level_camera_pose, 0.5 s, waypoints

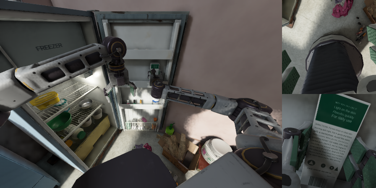R 101 293 667, 3 0 100, 100 0 -3, 59. L -101 299 384, 0 100 0, 92 0 39, 112. Head -23 36. Camera 1189, 0 59 81, 100 0 0
R525573417503500600600500497059 L475575346500600500592500539112 E500500

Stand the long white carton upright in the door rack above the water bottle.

R525574416503499600600500497054
